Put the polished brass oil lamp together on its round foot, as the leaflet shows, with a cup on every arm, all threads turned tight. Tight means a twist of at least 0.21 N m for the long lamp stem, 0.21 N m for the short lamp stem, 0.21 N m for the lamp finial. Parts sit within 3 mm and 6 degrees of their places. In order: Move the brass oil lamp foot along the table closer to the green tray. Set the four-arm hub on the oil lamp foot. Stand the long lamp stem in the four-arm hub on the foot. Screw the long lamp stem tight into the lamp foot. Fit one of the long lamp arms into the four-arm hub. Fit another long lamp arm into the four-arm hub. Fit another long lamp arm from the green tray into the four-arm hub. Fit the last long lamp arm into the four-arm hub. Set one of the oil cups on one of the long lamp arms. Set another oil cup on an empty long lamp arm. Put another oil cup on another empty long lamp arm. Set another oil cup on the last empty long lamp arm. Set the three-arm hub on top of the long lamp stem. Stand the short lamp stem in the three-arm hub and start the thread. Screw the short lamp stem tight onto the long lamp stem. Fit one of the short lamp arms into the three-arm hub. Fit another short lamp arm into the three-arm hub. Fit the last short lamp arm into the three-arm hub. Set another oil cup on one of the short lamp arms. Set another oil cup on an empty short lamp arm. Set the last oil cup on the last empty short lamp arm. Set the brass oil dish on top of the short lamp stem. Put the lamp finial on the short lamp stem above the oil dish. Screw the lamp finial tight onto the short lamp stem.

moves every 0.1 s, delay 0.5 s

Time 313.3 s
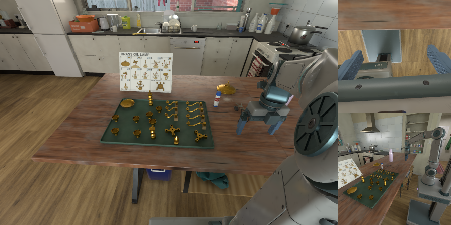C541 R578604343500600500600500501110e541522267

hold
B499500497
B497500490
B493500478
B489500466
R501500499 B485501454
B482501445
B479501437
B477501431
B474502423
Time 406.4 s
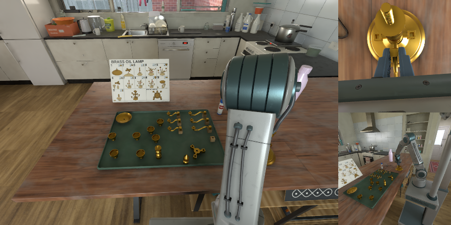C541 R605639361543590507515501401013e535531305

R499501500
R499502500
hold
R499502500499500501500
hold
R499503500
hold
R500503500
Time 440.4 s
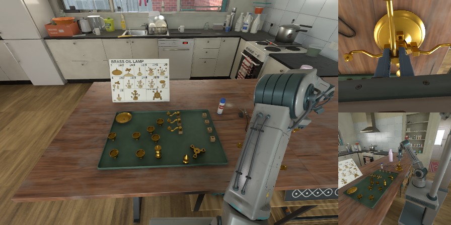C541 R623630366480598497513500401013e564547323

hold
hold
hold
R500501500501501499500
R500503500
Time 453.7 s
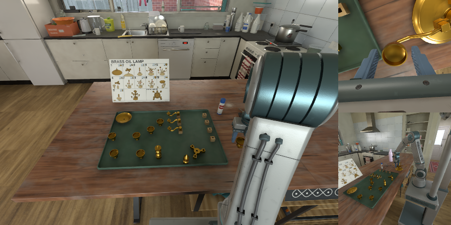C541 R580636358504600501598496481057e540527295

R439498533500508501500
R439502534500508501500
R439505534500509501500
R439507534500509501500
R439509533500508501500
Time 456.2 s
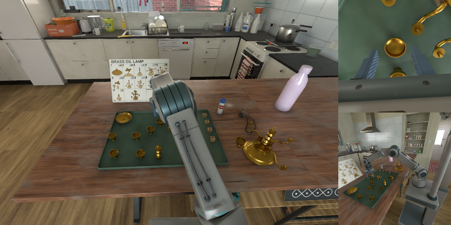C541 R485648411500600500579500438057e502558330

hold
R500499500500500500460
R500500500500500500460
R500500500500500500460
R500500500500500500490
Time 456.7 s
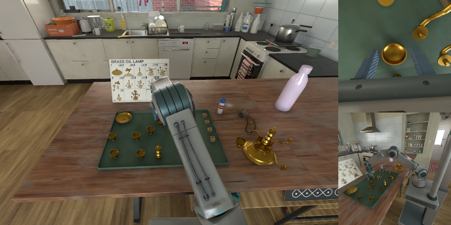C541 R485656410500600500579500438057e501561332

R500500500500500500490
R500500500500500500490
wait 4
R502486500
R505470499
R518452498
R532446495500499500500
R547450494
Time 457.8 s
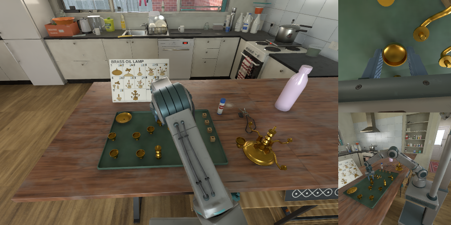C541 R485656410500600500579500438040e501561332

R556459493499498500500
R563469493499498500500
R567476493499497500500
R570482491
R570487491499498500500
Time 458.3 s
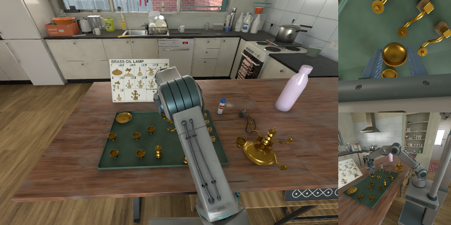C541 R494637409500600500579500439040e506553327

R571491492499498500500
R571494492499497500500
R571497492499497500500
R571499491500497499500e524502504
R571501492500498499500
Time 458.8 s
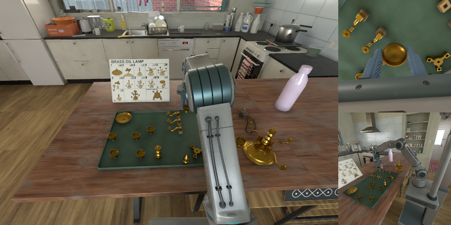C541 R526624405499600499581500442040e520543322

R571503492500498499500
R572505492499498500500
R571508491499497500500
R570510492
R567512492500498499500
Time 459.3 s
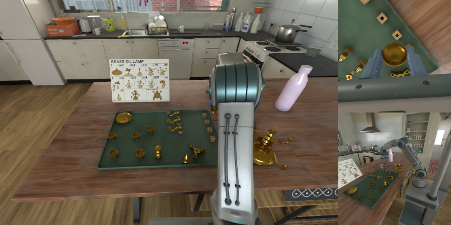C541 R565622401500600498584499446040e537542322

R555514494500498499500
R539515495
R520510498500499500500
hold
hold
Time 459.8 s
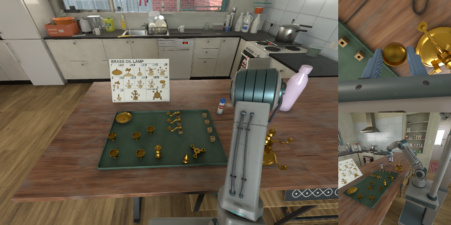C541 R600626397500600497586499449040e553548327

hold
hold
hold
R498500498
R497501497499500499500
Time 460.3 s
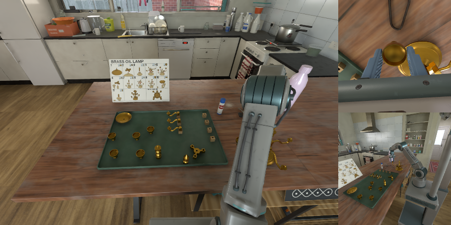C541 R610631396500600497587499451040e560552329

R497502496
R497504498
R499505498
R500505499
R500505499
R500505500
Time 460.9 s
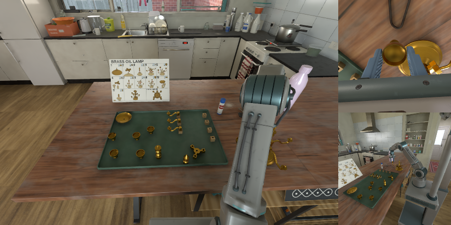C541 R610631395501600496587497451040e559551329

R500506500
R500505500
R500505499
R500505499
hold
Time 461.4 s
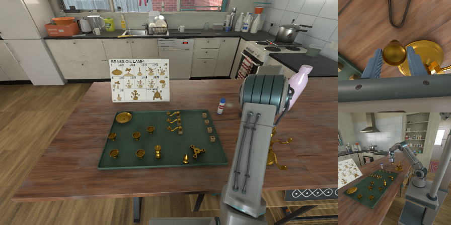C541 R609633395501600496587497451040e558551329

R500502500
hold
hold
R500502500500500500516
hold
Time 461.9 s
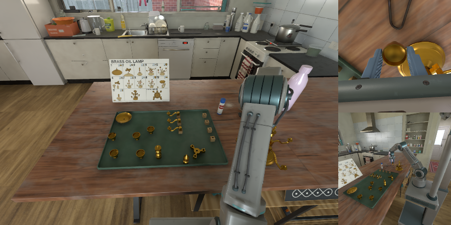C541 R609636395501600496587497451040e559552330

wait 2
R499493499
R498483500
R488474500
R470472500500502500500
R451477500501503500500
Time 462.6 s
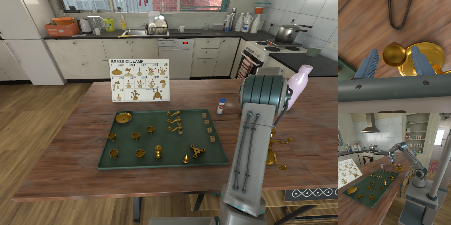C541 R609637395501600496587497451056e559552330

R438483500501504500500
R432489500500504500500
R430493500500504501500
R429496500500504501500e467487485
R429498500501504501500
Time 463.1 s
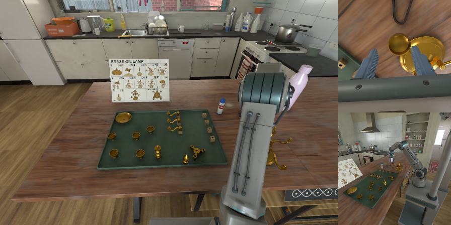C541 R602627395501600496586497450056e552546325

R429500500501504500500
R429502500500504500500
R430503500500504500500
R429505501500504501500
R429507500501504501500
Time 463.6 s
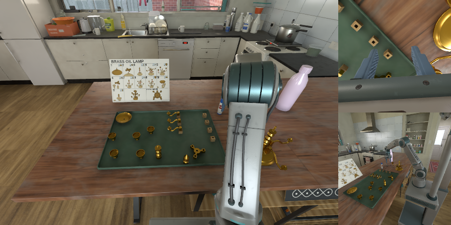C541 R568623395500600497583498444056e536538317

R430508500501504500500
R430510500501504500500
R431512500500504500500
R431516500500504501500
R432518500501504501500
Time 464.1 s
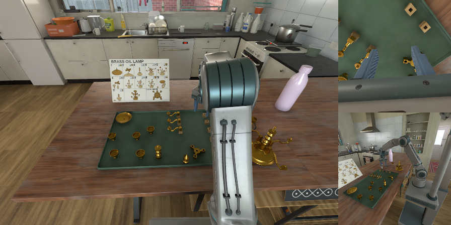C541 R532624395500600498579499438056e523536313

R434523500501504500500
R437529500501504500500e465521509
R448534500
R466534500501502501500
R485526500
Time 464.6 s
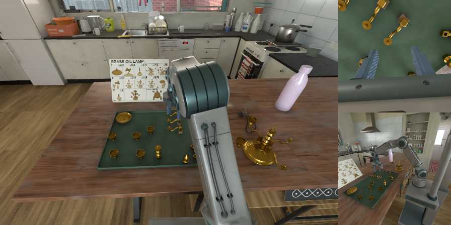C541 R501629394500600499574499433056e512539314

R495513501
hold
R500499500500500500500
hold
R501502500
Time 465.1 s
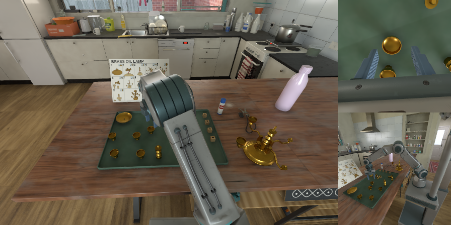C541 R474644394500600500571500429056e498548318

R501509500
R502516500
R501520499
R501519500
R500512500
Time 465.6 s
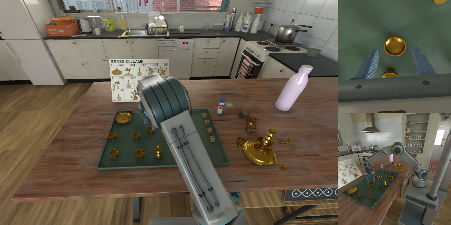C541 R472647394500600500570500429056e497550319

hold
hold
R500500499500500500460
R500500500500500500460
R500500500500500500460
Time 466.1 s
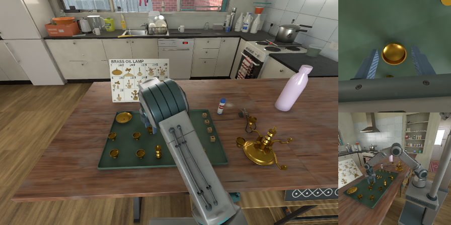C541 R472655394500600500570500429056e495553321

R501500500500500500490
R501500500500500500490
R501500500500500500490
R500500500
hold
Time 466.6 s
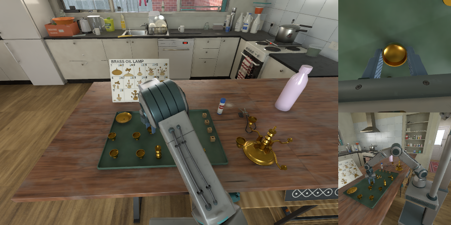C541 R472656394500600500570500429040e495553321

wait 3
R505487498
R512475495500501500500
R529465487500502500500
R545465479500503500500
R556468475500504500500
R561473473500504500500
R563478473500504500500
R564481472500504500500
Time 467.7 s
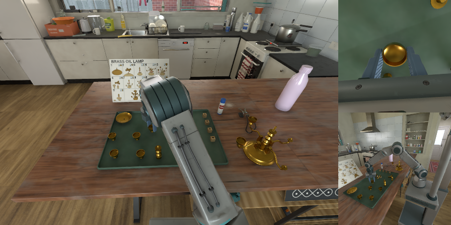C541 R475649393500600500570500428040e497550319

R565483471500505500500
R565484471500505500500
R564486472500505500500
R565487472500504500500
R565488472500504500500
